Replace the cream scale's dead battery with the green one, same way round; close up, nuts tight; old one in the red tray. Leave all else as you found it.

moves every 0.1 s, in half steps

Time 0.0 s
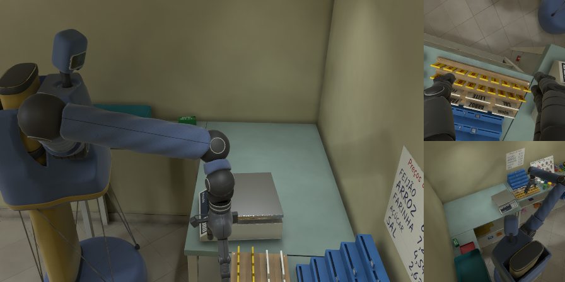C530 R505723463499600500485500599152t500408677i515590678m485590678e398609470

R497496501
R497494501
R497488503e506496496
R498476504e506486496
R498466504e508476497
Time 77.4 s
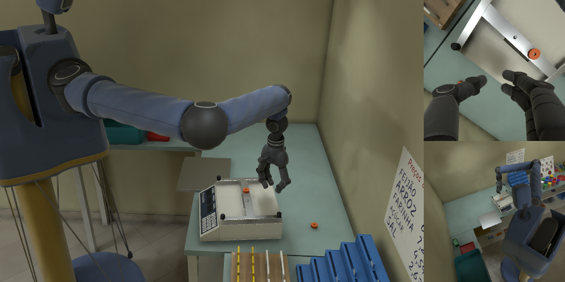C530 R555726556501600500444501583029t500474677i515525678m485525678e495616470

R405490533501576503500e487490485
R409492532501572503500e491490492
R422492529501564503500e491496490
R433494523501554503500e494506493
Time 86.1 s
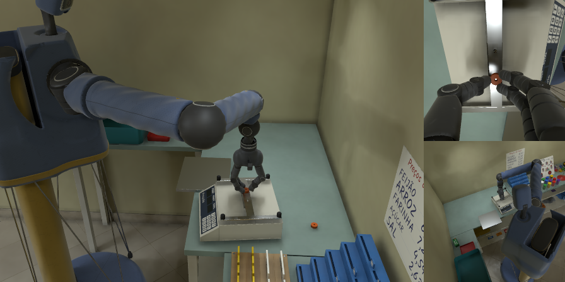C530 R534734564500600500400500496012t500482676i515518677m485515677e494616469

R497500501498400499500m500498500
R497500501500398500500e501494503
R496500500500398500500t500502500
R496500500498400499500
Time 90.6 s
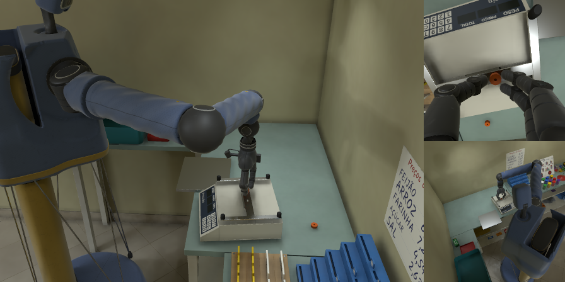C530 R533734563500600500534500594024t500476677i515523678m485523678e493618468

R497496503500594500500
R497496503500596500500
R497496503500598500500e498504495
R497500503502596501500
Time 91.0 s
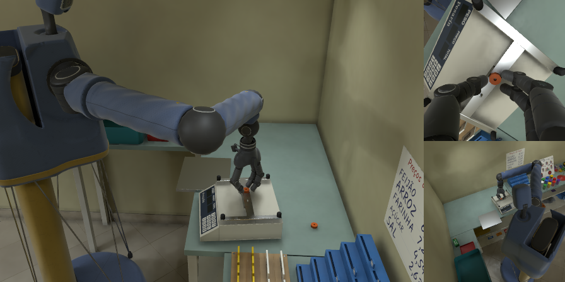C530 R533734564500600500587500549024t500476677i515523678m485523678e493619468

R497500503501594498500
R496502500500576500500e497504497
R497500503500542500500
hold
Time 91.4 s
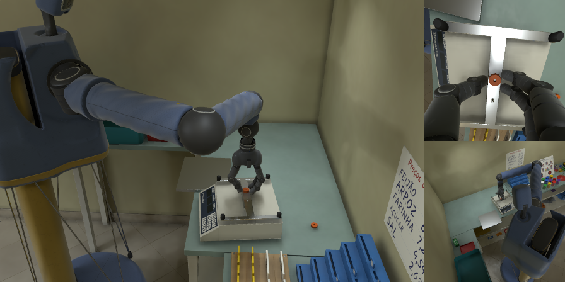C530 R533734564500600500600500507024t500476677i515523678m485523678e493619468

R497496501
hold
Rt500505500i500495500m500495500
R497496501500496500500
R497496501500494500500t500505500m500495500
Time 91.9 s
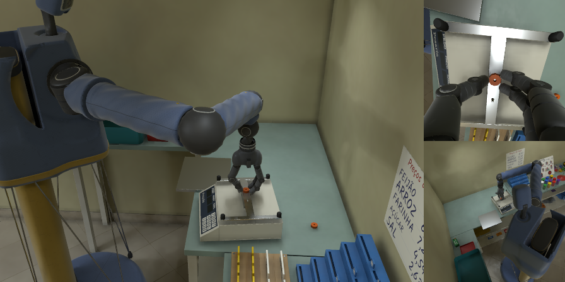C530 R533734564500600500600500508019t500478677i515520678m485520678e493619468

R497496501501492498500t500502499i500500499m500499500
R497498501501490498500t500505497i500498498m500498498
R497498501500488500500t500509496i500495498m500495498
R499498502500482500500t500510495i500494498m500494497
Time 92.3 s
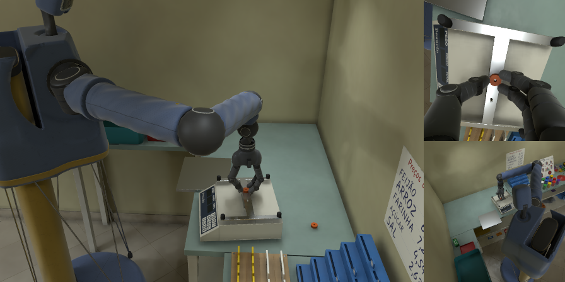C530 R532735564500600500599500515015t500480676i515518677m485517677e493619468

R500496500500470500500t500511496i500494498m500494498
R500496500498452499500
R500496500498428499500i500495499e502496501
R500496500500410500500
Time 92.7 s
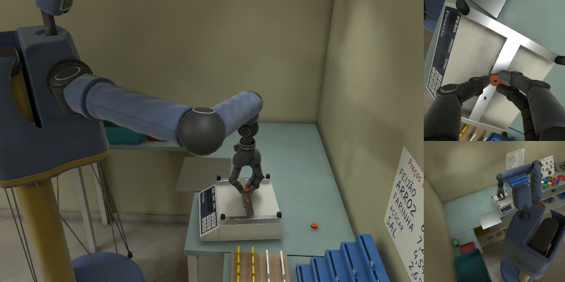C530 R533734563500600500588500548013t500481676i515517676m485515676e493619468

R500496500500404500500
R500498500501404498500i500494498e496498498
R500498500499402497500
R499496502498402499500
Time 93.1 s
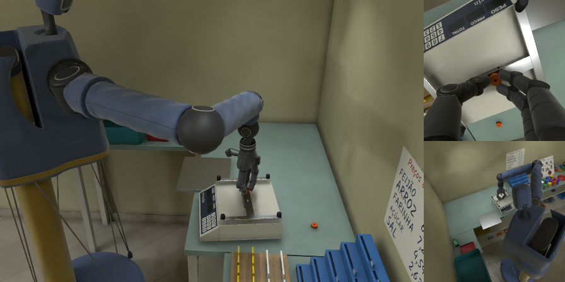C530 R533734563500600500536500593012t500481676i515517677m485515676e493618468

R499498502498404499500m500496499e503496503
R499498502500404500500
R499496502500404500500
R499498502500404500500e501498503
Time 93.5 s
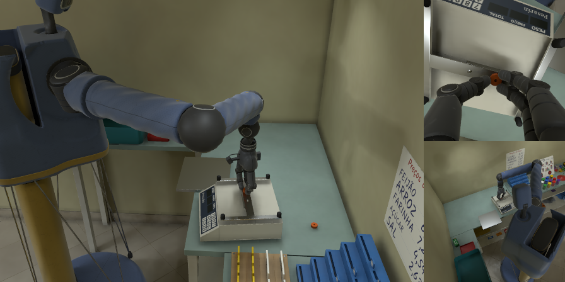C530 R533734563500600500466500594012t500482676i515517677m485515677e493617468

R499498502498404499500
R499496502499404497500
R498498504501404498500i500492497e498496499
R497498503500404500500
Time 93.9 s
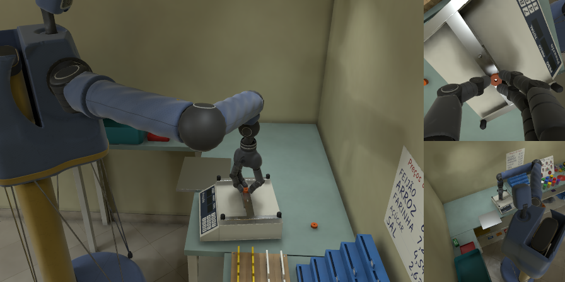C530 R534734564500600500413500549012t500482676i515517677m485516677e493616469

R497498501498404499500
R497498501498402499500e500496500
R497498501498400499500
R497498501498400499500
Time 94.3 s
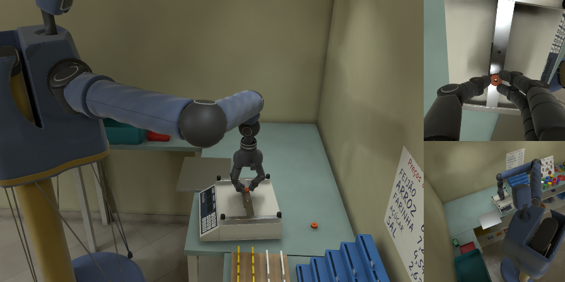C530 R534734564500600500402500480012t500482676i515517677m485516677e494615470

R497498501500400500500e500496500
R497498501500400500500
R497498501501398498500
R496498500501400498500e498498499
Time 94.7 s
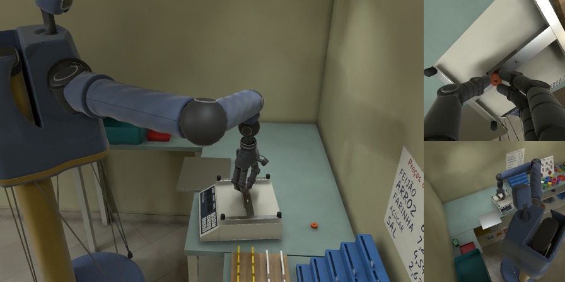C530 R533734564500600500441500419012t500482676i515517677m485516677e494614470

R496498498499400497500
R498500499498400499500
R498500499498402499500e501496503
R498498499500404500500
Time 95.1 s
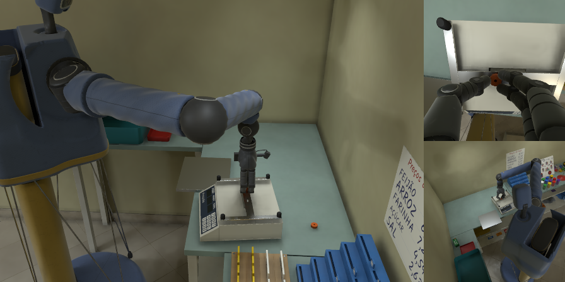C530 R533734564500600500510500401011t500482676i515516677m485516677e494612471

R498498499500404500500
R498500499501404498500e496496498
R498500499499406497500
R498498499498436499500
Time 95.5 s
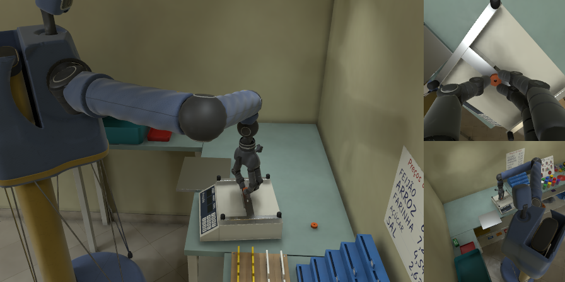C530 R533734564500600500572500430011t500482676i515516676m485515677e494611471

R500500500500472500500
hold
hold
R500500500500504500500t500508497i500494498m500497499
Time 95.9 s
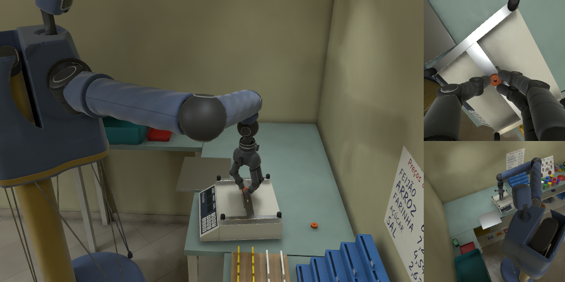C530 R533734564500600500580500440011t500481676i515516676m485515677e494611470

R500498500500506500500t500504499i500498499m500499500
R500496500498508499500t500499500i500501500m500501500
R500494500499516497500t500498500i500502500m500502500
R499494502501548498500t500498500i500503500m500503500
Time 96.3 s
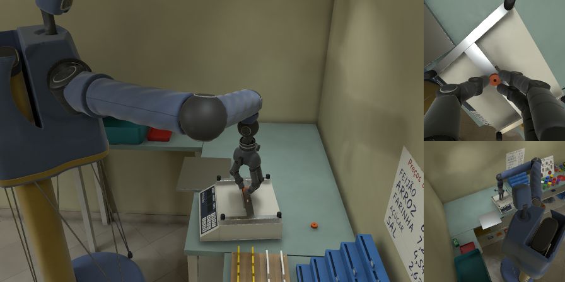C530 R533734564500600500576500435015t500479676i515517676m485516677e494611471

R499496502500580500500m500503500e501508498
R499496502500596500500
R499496502500600500500t500500499e498504495
R497498501500600500500t500500499
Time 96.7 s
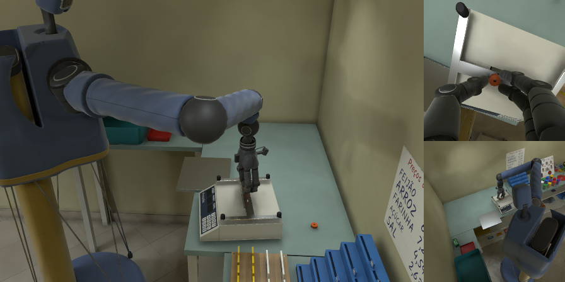C530 R533734564500600500522500402018t500478676i515519676m485519677e494612470

R499496502500598500500
R499496502500598500500t500499500i500501500m500502500e498506495
R500496500500600500500t500499501i500503501m500503501
R498498499500600500500t500498501m500503501e499508497
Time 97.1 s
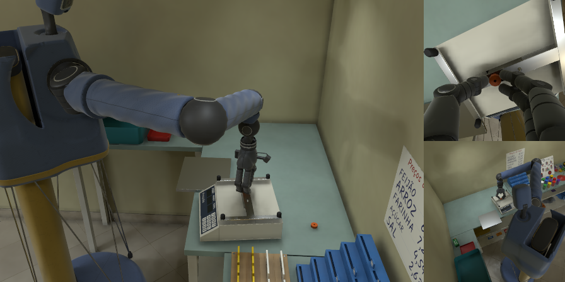C530 R534734564500600500451500413020t500477676i515520677m485520677e494613470

R497498501500598500500i500503501
R497498501500600500500i500502501e498508495
R498496499501600498500
R498496499501598498500m500501500e497504497
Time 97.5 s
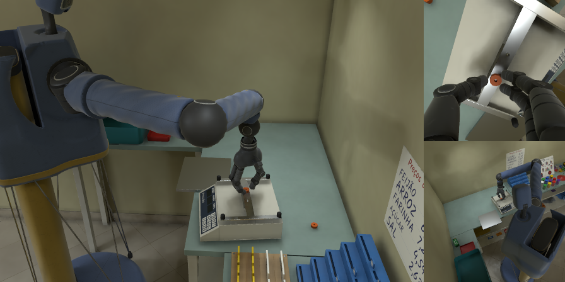C530 R534734564500600500405500467024t500476676i515523678m485522678e494615470

R496498498500598500500
R498496499502598501500
R496498498502598501500e495508496
R496496498500600500500
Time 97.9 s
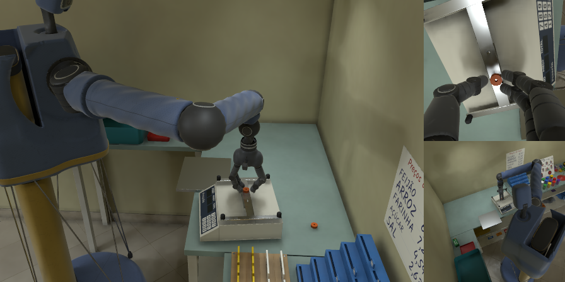C530 R534734563500600500407500538024t500476676i515523678m485523678e493616469

R496496500500600500500
R497496501500598500500e499506497
R496498500500598500500
R495496502502598501500
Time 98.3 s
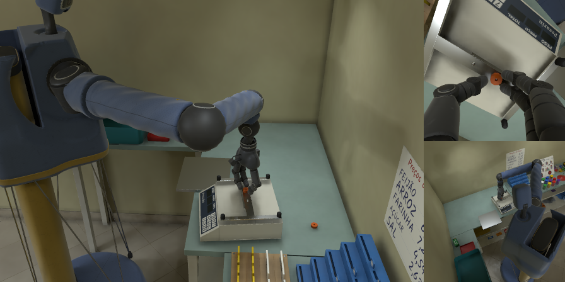C530 R534734563500600500456500590024t500476676i515523678m485523678e493616469

R495498502502600501500e497506497
R496496500500598500500
R497496501500598500500
R495498502500600500500e499506497
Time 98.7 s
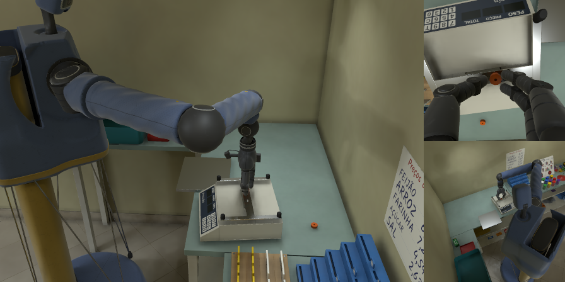C530 R533734563500600500527500596024t500476676i515523678m485523678e493618468

R495498502500600500500
R497496503502598501500
R497498501502598501500e498506499
R497500501500598500500
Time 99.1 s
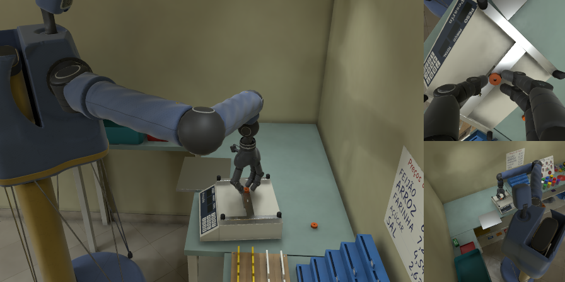C530 R533734563500600500584500554024t500476676i515523678m485523678e493619468

R497500503500590500500
R495500502500556500500
hold
R497498501
